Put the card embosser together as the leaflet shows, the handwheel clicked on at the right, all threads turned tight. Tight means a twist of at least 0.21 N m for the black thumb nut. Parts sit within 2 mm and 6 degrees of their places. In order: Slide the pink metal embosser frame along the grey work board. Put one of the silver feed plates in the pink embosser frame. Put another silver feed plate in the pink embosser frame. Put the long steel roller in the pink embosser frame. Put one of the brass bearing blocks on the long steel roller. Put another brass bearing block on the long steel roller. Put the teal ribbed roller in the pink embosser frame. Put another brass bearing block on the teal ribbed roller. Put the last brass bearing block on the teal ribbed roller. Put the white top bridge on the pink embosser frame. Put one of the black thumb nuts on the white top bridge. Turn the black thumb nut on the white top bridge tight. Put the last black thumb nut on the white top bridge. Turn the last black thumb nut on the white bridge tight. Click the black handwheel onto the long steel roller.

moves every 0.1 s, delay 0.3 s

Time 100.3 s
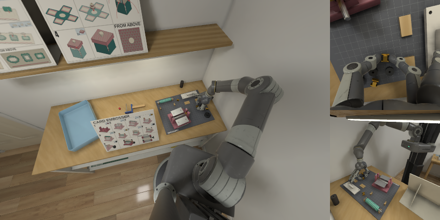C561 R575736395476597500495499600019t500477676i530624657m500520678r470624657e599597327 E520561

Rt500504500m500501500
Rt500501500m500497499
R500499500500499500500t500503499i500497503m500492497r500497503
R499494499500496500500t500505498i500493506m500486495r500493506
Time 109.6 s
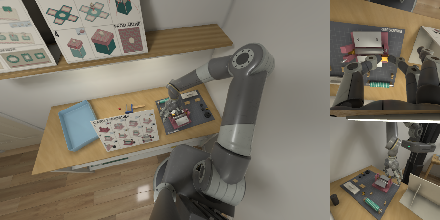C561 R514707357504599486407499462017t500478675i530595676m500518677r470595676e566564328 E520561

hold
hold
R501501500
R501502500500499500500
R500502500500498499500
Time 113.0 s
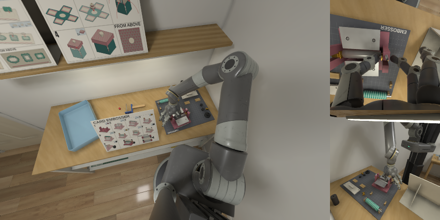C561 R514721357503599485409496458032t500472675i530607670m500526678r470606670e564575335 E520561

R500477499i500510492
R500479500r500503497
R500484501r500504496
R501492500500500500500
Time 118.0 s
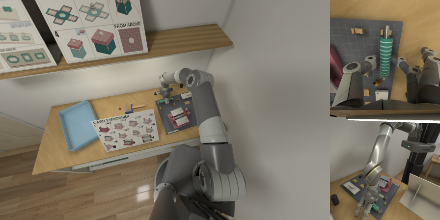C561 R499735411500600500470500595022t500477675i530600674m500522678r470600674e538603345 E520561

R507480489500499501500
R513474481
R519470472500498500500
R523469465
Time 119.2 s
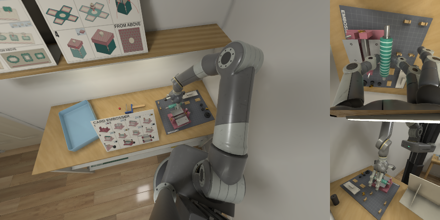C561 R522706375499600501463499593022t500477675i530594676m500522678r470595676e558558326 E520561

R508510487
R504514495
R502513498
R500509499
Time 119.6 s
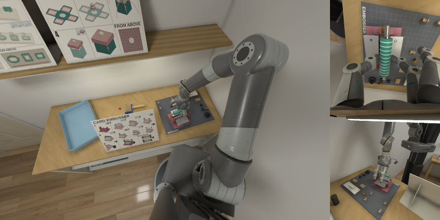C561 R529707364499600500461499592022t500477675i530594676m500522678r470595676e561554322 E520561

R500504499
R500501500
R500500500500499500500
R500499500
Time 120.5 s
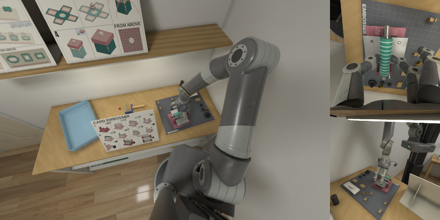C561 R530711364499600500460500592022t500477675i530594676m500522678r470595676e560556324 E520561

R500505500
R499504499
R500504500
R501505500
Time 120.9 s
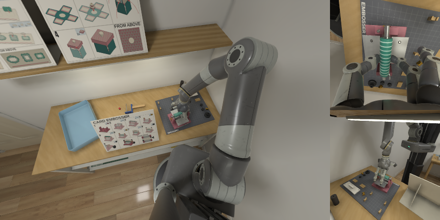C561 R530713364500600500460500592022t500477675i530594676m500522678r470595676e559557325 E520561

R501504500
R500502500
hold
hold
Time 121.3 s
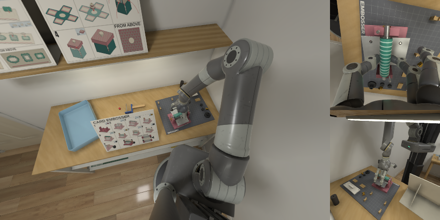C561 R530715364500600500460500592022t500477675i530594676m500522678r470595676e558559326 E520561

hold
R500504500499499503500
R500509500498500505500
R502509500498500504500
R501507500499500502500
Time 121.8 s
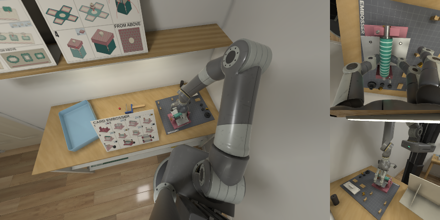C561 R530716364500600500460500592022t500477675i530594676m500522678r470595676e560560327 E520561

R500505500
R501503500
R501501500501500498500
R500501500502500496500
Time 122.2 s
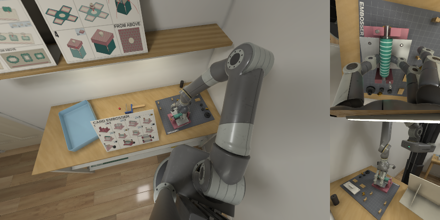C561 R530720364495600498460500591022t500477675i530594676m500522678r470595676e564564329 E520561

R500501500502500496500
hold
R500500499500500499500
hold
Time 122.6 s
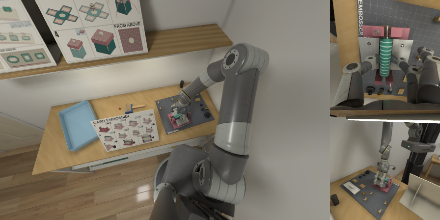C561 R530721364498600499460500592022t500477675i530594676m500522678r470595676e559563330 E520561

Rt500530487m500453472
hold
hold
hold
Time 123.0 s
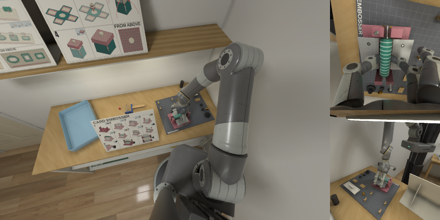C561 R530721364500600500460500592022t500477675i530594676m500522678r470595676e557563330 E520561

hold
R500501500
hold
hold
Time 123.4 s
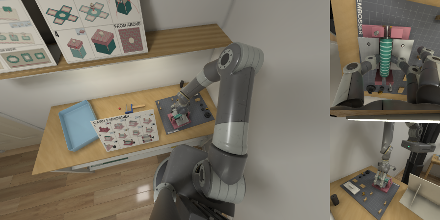C561 R530721364500600500460500592022t500477675i530594676m500522678r470595676e557563330 E520561

hold
R500501499
hold
hold
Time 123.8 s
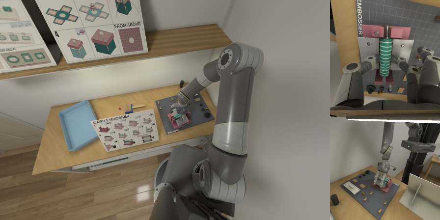C561 R530721364500600500460500592022t500477675i530594676m500522678r470595676e557563330 E520561

R500499500
hold
hold
hold
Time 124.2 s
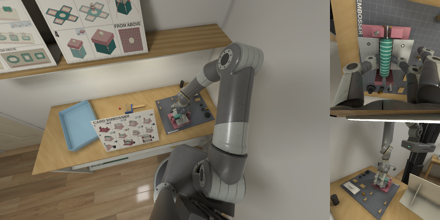C561 R530721364500600500460500592022t500477675i530594676m500522678r470595676e556563330 E520561

R500500500t500526489m500459477
R499502499t500511496m500481493
Rt500499500m500500501
Rt500498500m500501500
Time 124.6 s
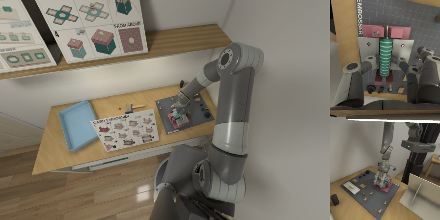C561 R530721364500600500460500592022t500477675i530594676m500522678r470595676e557563330 E520561

Rt500497500m500502500
Rt500496500m500503499
Rt500492500i500513494m500507499r500512494
R500499500t500491501i500517491m500508500r500519490
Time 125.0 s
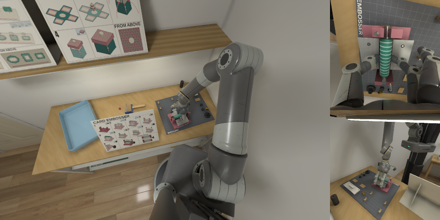C561 R530721364500600500460500592027t500474675i530594676m500524679r470595676e556563330 E520561

R500494500t500491500i500520488m500508500r500519489
R501488500t500495501i500516489m500504501r500513491
R501480500t500499500i500514490m500500501
R500475500t500502500i500509493m500498500r500505496
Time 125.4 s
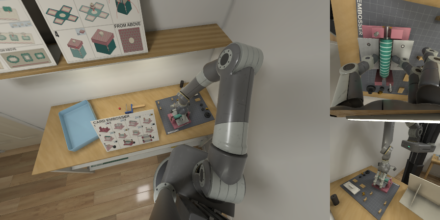C561 R530721363500600500460500592040t500468676i530607670m500531678r470609669e556563330 E520561

R500478500r500505496
R500484500i500502498r500505496
R500492500r500505496
Ri500501499r500505495
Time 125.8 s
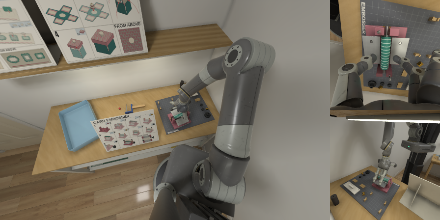C561 R530712364500600500460500592043t500465676i530623659m500532678r470617664e558557326 E520561

Rr500504496
Rr500504496
R500500501500499500500t500504500m500496500r500504496
R500500510500495501500t500505500m500495500r500504496
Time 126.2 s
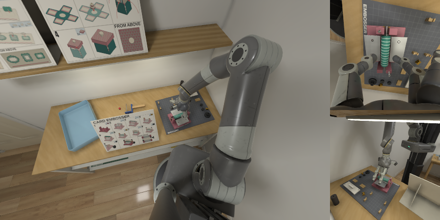C561 R530709364500600500460500592042t500466676i530624657m500532678r470621660e559555323 E520561

R501501520500491501500
R501503532499485502500m500496499r500504496
R500504542498480503500t500512496i500495504m500482494r500502498
R501507547498478503500t500504499i500499501m500493498r500504496
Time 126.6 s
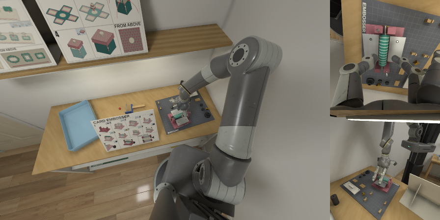C561 R530709367499600500455500589035t500469676i530625657m500528678r470620661e561556324 E520561

R501511549498477503500t500512496i500495504m500483494r500502499
R500516548498476503500t500496502i500503498m500509504r500505496
R500521547498475503500m500510504
R500524544498476503500r500504496
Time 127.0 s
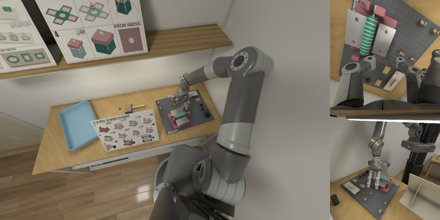C561 R530712388496600495427500568015t500477674i530622659m500516674r470619662e569572333 E520561

R500525541499478502500
R500523533500482501500
R500519524500487501500
R500512514500492500500
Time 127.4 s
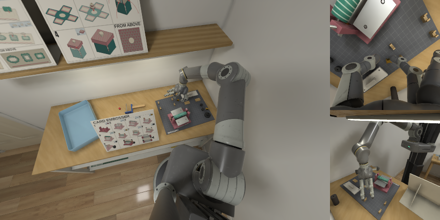C561 R530723407494599489407499538028t500473676i530624657m500525678r470624658e566596342 E520561

R500507506
R500503502501499500500
hold
hold
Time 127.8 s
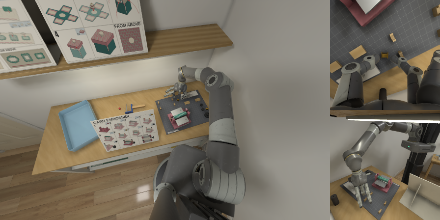C561 R530729414495599486403499525029t500473676i530624657m500525678r470624657e561607344 E520561

hold
R499505500
R499510500
R500514500500499500500
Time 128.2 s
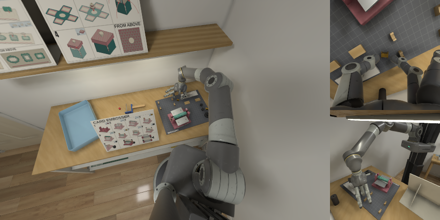C561 R530729414495599487403498525029t500473676i530624657m500525678r470624657e561607344 E520561

R500513501t500504500m500496500
R500509500t500505500m500495500
R500504500m500495500
Rt500499500m500495500
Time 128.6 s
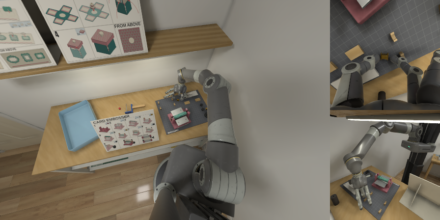C561 R530734414495599487403498524029t500473676i530624657m500525678r470624657e561610345 E520561

Rt500502499i500499500m500496498r500499501
Rt500507497i500496503m500489495r500495505
Rt500513495i500493506m500482492r500493506
Rt500514495i500492506r500493506
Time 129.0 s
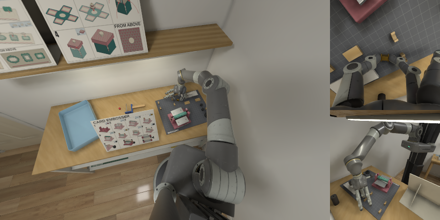C561 R530735414495599487403498524021t500476676i530624658m500520678r470624657e560613345 E520561

Ri500492506r500492506
Ri500492506r500492506
R500495498500499500500t500512496i500492505m500483494r500492506
R499489495500498500500i500492505r500492505e507489498
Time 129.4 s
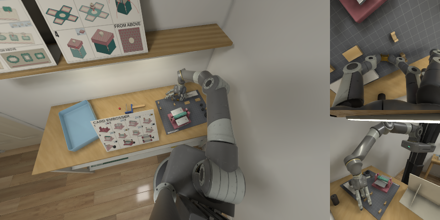C561 R530735414495599487403498524017t500478675i530617663m500518677r470618663e560613345 E520561

R496481487501495499500i500492505r500492505
R493475477501492499500i500492505r500493504
R490470466500488499500i500492505r500493504
R488468458500486499500i500492504
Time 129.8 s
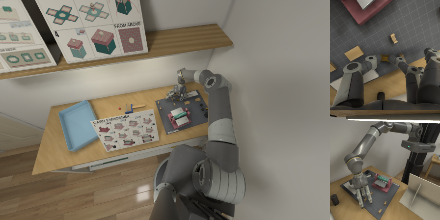C561 R529732412495599487402498521017t500478675i530607669m500518677r470608670e561610345 E520561

R487468455501485499500
R486469453501484499500r500497501e504455484
R485474450500484498500i500497501e501460483
R485479449500484498500r500497501
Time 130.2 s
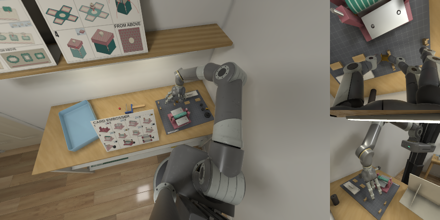C561 R525719397500599489400500503017t500478675i530598675m500518677r470601674e565591341 E520561

R484483448500484499500r500496501
R485487449500485499500
R488493456500487499500
R490500467500490500500
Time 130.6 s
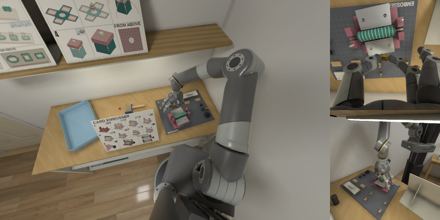C561 R518708375504600492402502478017t500478675i530594676m500518677r470597675e566571333 E520561

R494505481500494500500
R498508491
R499506497499499500500
R500503500
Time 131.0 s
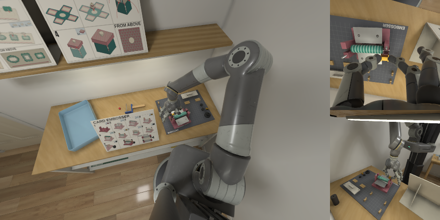C561 R514706358507600494408504461017t500478675i530594676m500518677r470594676e562561328 E520561

hold
hold
hold
R500501500
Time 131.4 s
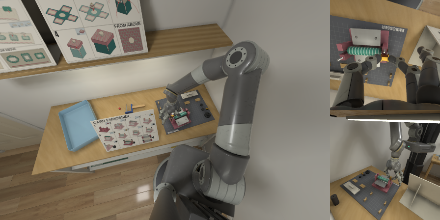C561 R513709357507600494409504459017t500478675i530594676m500518677r470594676e561562329 E520561

R501502500499501500500
R502503500499502500500
R502503500
R501504499
R500504499
R500504500
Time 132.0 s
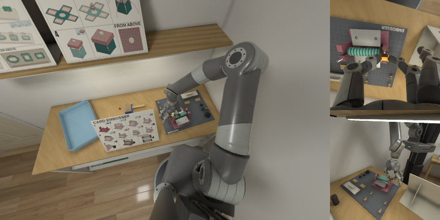C561 R514710357507599493408503461017t500478675i530594676m500518677r470594676e561563329 E520561

R500504500
hold
hold
hold
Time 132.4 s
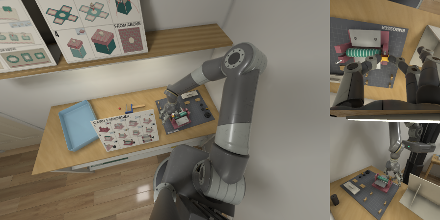C561 R514711357507600493408503461017t500478675i530594676m500518677r470594676e561564330 E520561

R501501500500500501500
R501503500499500502500
R501503500499500502500
R501502500499500502500
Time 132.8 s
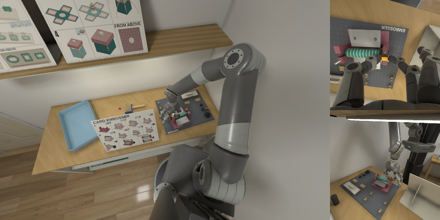C561 R514712357507600493408503461017t500478675i530594676m500518677r470594676e561565330 E520561

hold
R501501500
hold
hold
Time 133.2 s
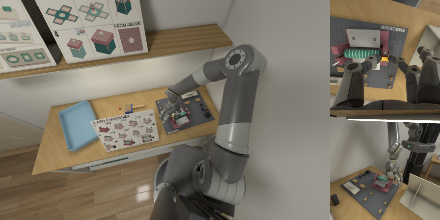C561 R514713357504600491408500461017t500478675i530594676m500519677r470594676e563566331 E520561

Rt500509497m500487496
Rt500503499m500495499
Rt500499500m500501500
Rt500498500m500502500
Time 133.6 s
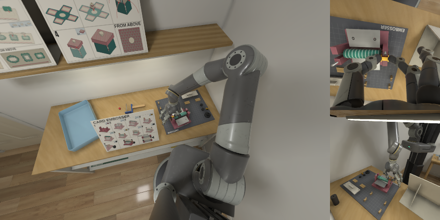C561 R514713357503600491408500461017t500478675i530594676m500519677r470594676e563566331 E520561

Rt500496500m500503499
Rt500495500m500504499
R500500500t500494500i500514493m500506500r500514493
R500499500i500517491r500517491
